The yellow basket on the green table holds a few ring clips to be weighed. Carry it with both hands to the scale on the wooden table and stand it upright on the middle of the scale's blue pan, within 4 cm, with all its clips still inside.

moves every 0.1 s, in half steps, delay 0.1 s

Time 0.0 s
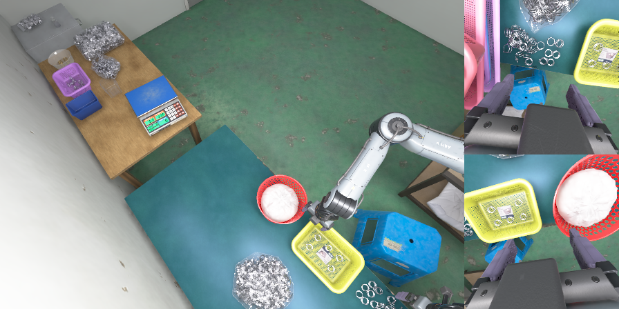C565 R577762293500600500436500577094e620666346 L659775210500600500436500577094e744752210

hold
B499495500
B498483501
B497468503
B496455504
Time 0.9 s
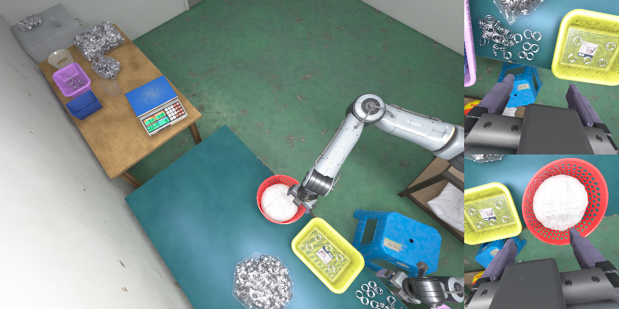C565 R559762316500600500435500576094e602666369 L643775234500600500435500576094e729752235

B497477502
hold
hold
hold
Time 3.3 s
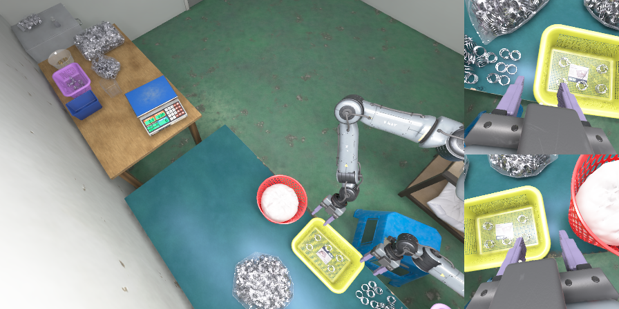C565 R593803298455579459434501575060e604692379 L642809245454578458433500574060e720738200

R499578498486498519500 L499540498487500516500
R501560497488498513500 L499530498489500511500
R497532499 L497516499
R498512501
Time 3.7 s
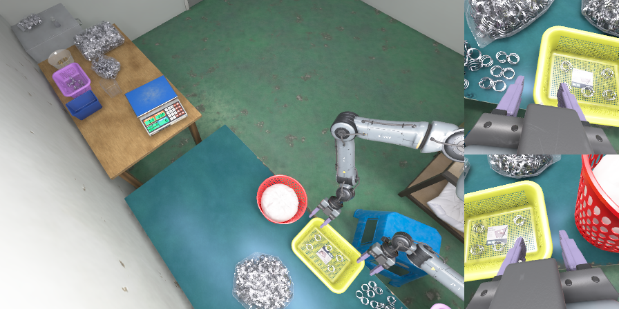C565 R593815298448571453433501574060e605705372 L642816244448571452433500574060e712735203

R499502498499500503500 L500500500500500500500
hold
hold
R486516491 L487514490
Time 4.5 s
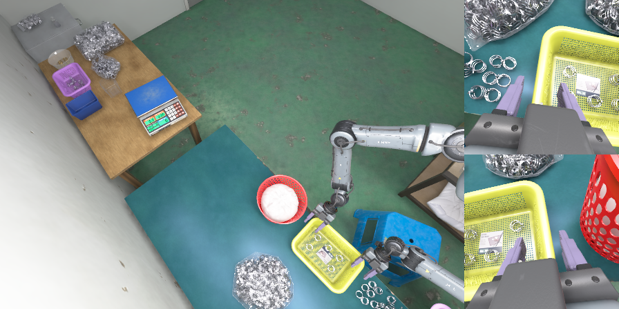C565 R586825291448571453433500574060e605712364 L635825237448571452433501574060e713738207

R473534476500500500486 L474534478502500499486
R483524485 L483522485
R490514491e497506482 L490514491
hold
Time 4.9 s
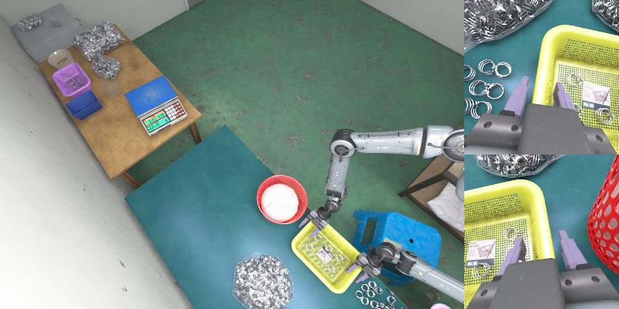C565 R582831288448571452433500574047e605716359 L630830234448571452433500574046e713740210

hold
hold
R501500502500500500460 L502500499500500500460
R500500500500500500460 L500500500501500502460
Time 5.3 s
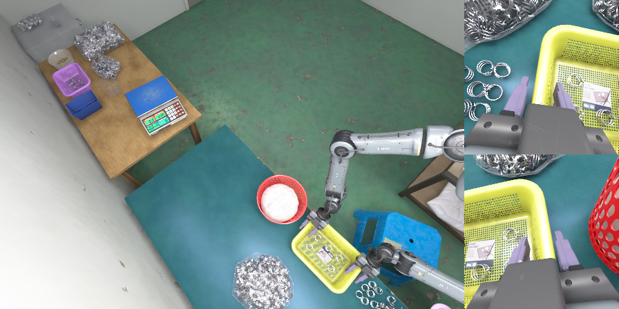C565 R581831288447571452433500574032e605716358 L630831234448571453433500574046e713740210

R500500500500500500468 L500500500500500500460
hold
L501500502500500500460
hold
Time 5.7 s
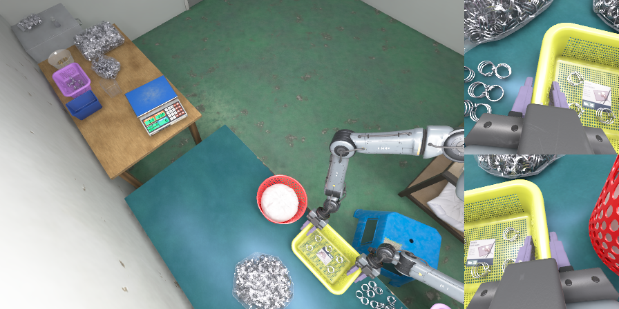C565 R581830288449570451432503574028e605715359 L631830233447571453433499574030e713739209

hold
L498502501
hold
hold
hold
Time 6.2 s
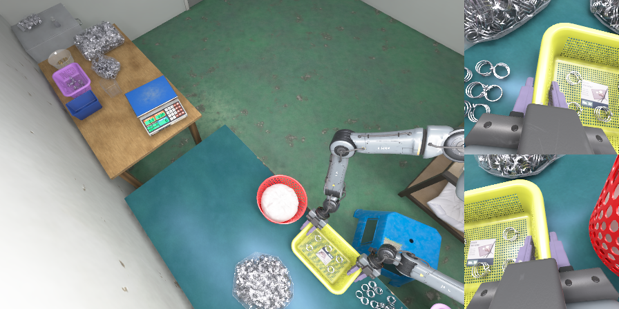C565 R581830288449570450432503574028e605715359 L630830234446571455434497575029e714739208

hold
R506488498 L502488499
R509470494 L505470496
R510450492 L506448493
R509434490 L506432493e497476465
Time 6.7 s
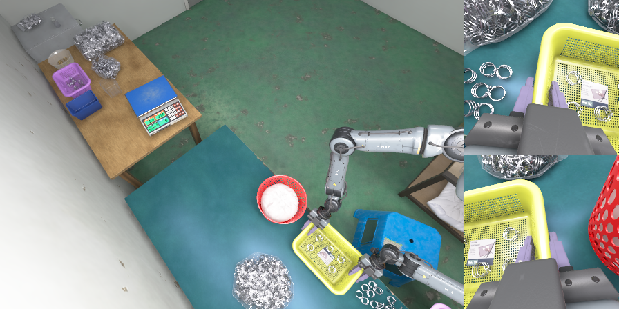C565 R582824287449571451432503574029e604711362 L632824233446571455434498575030e715737203

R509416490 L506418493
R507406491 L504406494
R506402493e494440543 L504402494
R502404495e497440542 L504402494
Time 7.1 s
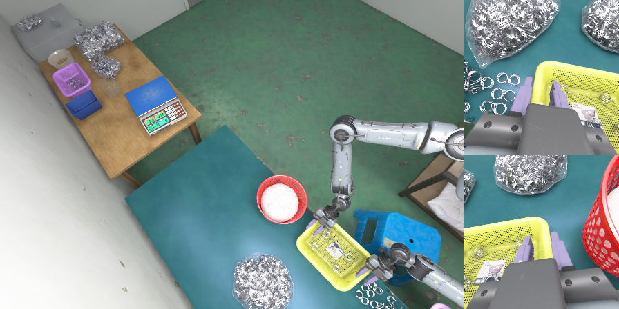C565 R584807286448571453433500574033e603703369 L633807232448571453433500574033e715733196

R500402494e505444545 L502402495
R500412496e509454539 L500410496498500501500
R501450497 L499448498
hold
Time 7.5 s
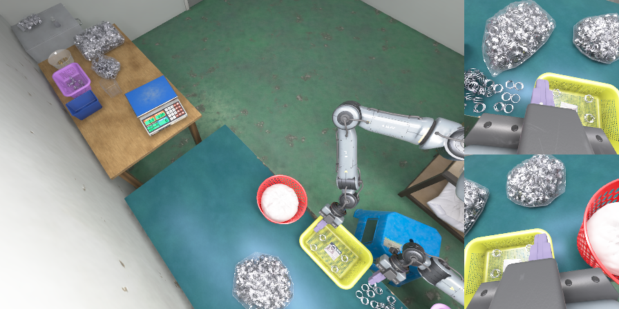C565 R584787285447571453433500574000e604690379 L633788231448571453433500574000e718729189

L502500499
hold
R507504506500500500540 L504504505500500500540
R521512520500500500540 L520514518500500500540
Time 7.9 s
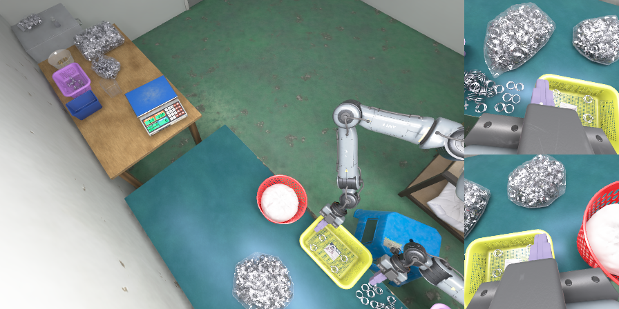C565 R585788285447571452433500574000e604691379 L634788231448571452433500574000e718729189

R535524533500502500540 L534524532500502500540
R547538542500502500540 L544536540500502500540
R550546544500500500540 L547548542500500500540
R548556543500500500540 L544556540500500500529
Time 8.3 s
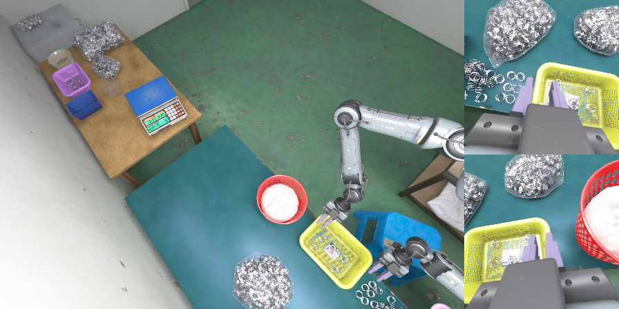C565 R594795293447571453433500575030e606695380 L643796239447571453433500575045e714728191

R542562539500502500529 L540562536500502500500
R537568533 L535568529
R532568526500502500500 L529568523
R523560519 L521558520
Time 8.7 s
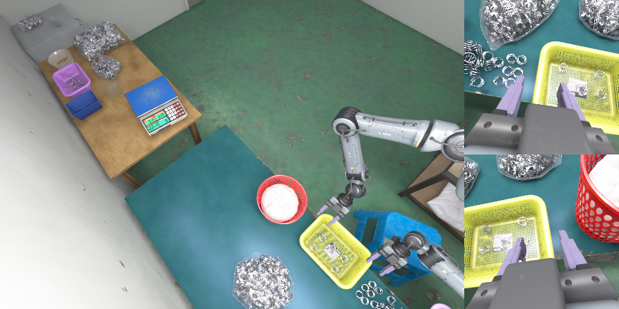C565 R602808300447571453434500575059e607702377 L650808245446570453434500575060e710729196

R513544512 L512540513502502499500
R505520507 L505520507
R501504502
hold
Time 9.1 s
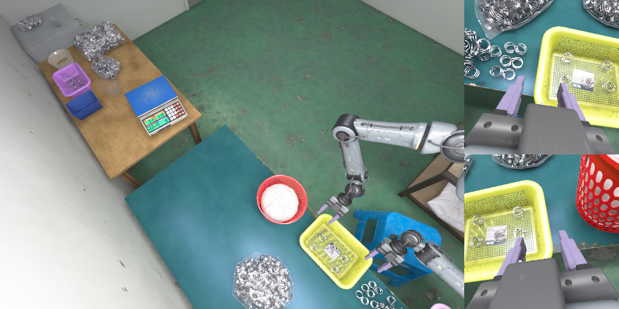C565 R604816303447571454435500576059e609710374 L652816247446571454435500576060e710732200

hold
R487516488 L488516487
R471534477 L473534476
R463544467 L463544467
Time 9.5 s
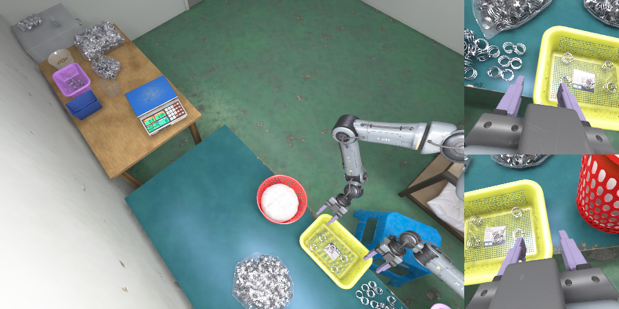C565 R601819300447571454435500576059e608712372 L649819245446571454435500576060e711733201

R461548468500500500494 L461548468500500500494
R465544473 L467544472
R474534478500500500486 L474534478500500500486
R483522485 L483522485
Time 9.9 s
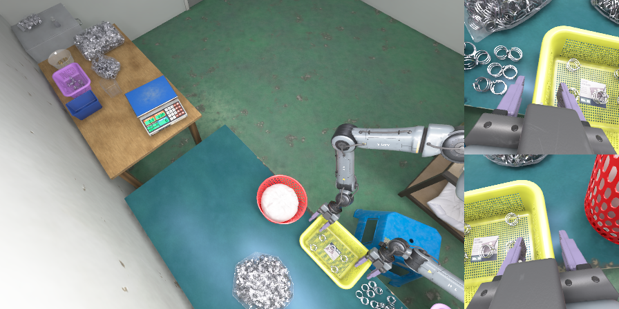C565 R594829294446570453435500576050e608717365 L642829239447571453434500575046e713737205

R492514490 L490514491
R497506497
hold
L500500500
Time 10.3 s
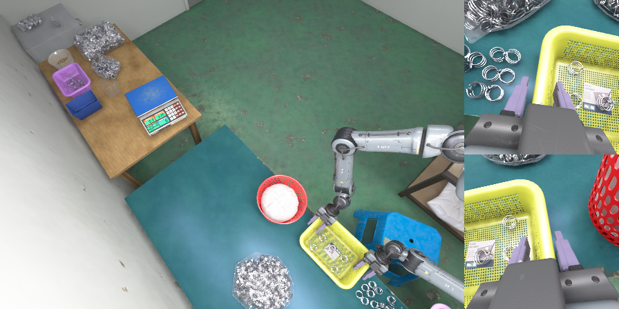C565 R593830293447571454435500576045e609718364 L640830237447571454434500576046e713737206

R500500500500500500460 L500500500500500500460
R500500500500500500460 L500500500500500500460
R500500500500500500460 L500500500500500500460
hold
R500500500500500500460 L500500500500500500460
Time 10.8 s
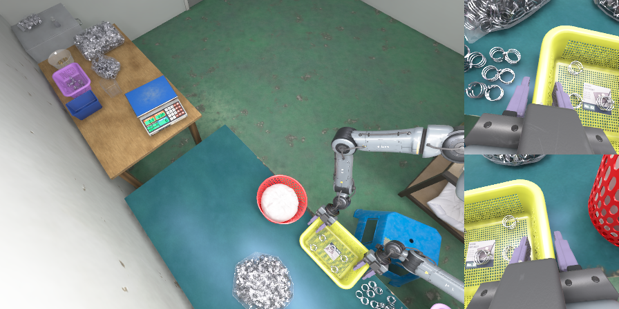C565 R593830293447571454435500576036e609718364 L640831237447571454434500576034e713737206

R501500497500500500469 L500500500500500500469
hold
hold
hold
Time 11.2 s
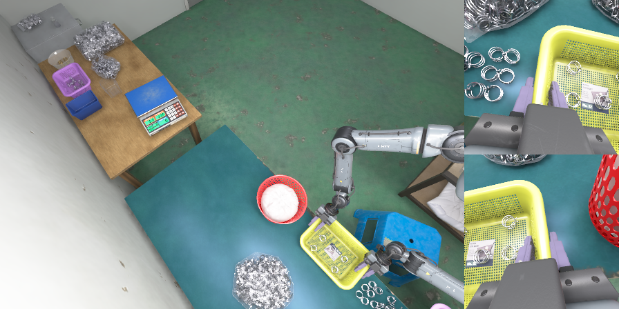C565 R592830293448571452434502575029e609718364 L640830237445571456435498576029e713737204

hold
hold
R505488496 L502486499
R507470495 L505470496
R507450491 L506448493
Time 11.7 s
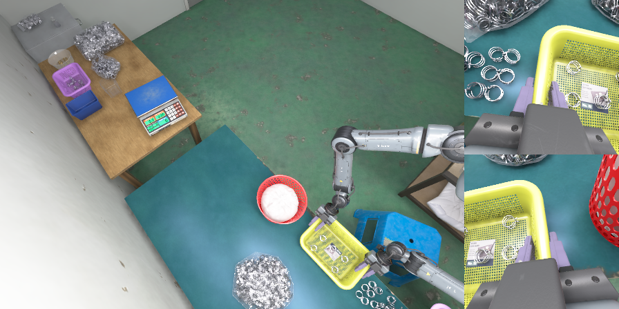C565 R593829293448571452434503575028e608716366 L641829237445571456436497577029e713735202

R507432491e488466518 L506432493
R507416491e486456523 L506416493
R507406491 L506406493
R505402491 L504402494
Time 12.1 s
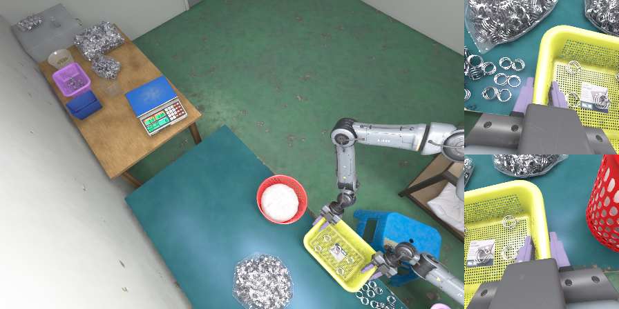C565 R595813291449571452433503575028e606705373 L643813236445571456436497577029e715729192

R503402492 L502402495
R501402493 L500402496
R500402494 L498400494
R497400493 L497400493
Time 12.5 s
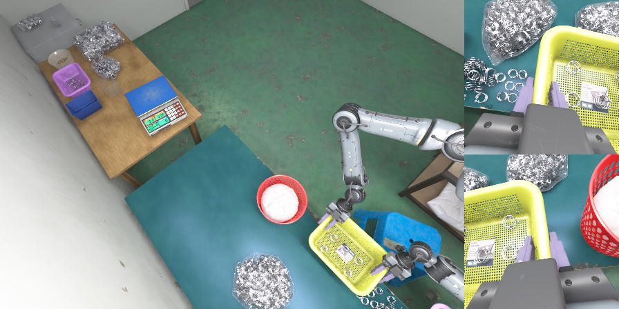C565 R596794290449571452433503575028e606696380 L643794235444571456436497577029e717725186

R493402488 L494402491e522510496
R485404478 L484406483e523518504
R475410471 L475412476
R468428468 L467432470
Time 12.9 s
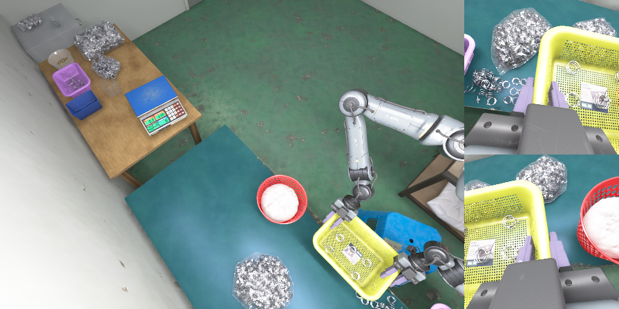C565 R594771287449571452433503574028e610682389 L641771232444571456436497577029e725726182

R467452470 L467454472
R479474480 L480478482
hold
hold
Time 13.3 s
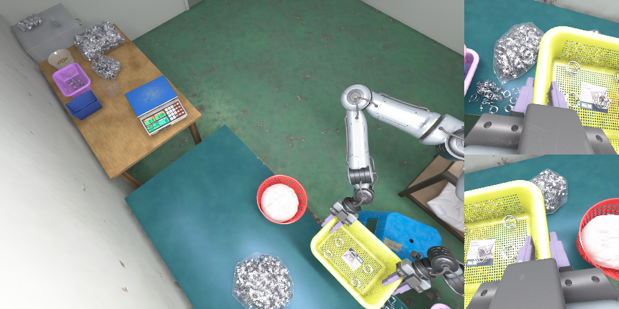C565 R588763283449571452433503574028e609681389 L636762227444570456436497577028e727728183

hold
hold
B502496497
B505489493
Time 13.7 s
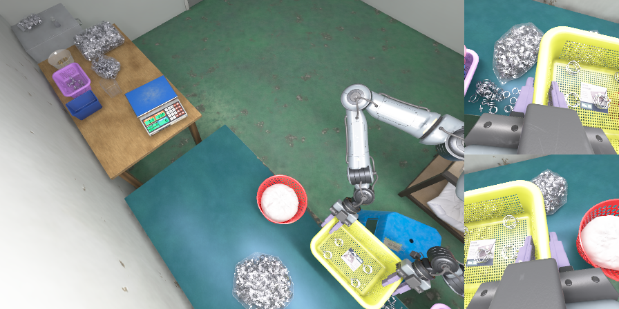C565 R588763283449571451433503574028e609681389 L636763227444570456436497577028e726728184

B508480487
B511472482
B513465478
B516458473
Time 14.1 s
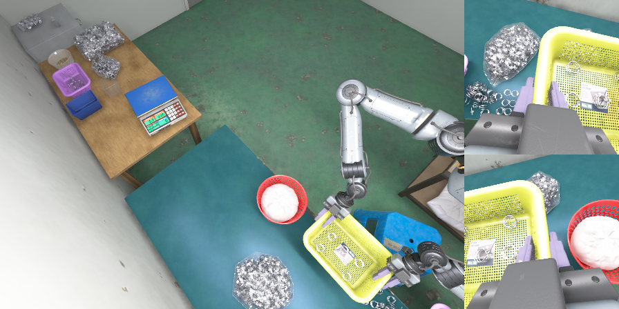C565 R579763293447571454436503577028e603681401 L624763236442570459440497580028e709728189

B518452469
B520447466
B522443464
B523440461
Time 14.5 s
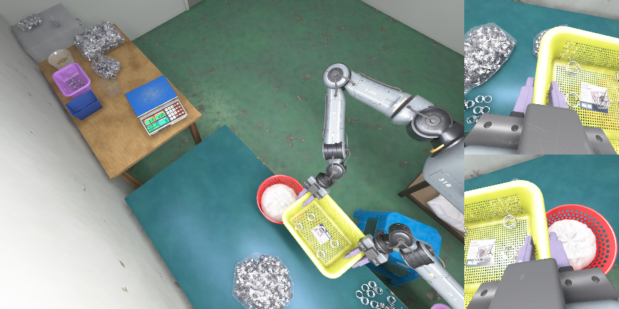C565 R559763319443571459444503583028e593681424 L598763257438570465448497585028e677728203

L500500500 B523437459
B523436459
B524436459
B524436459
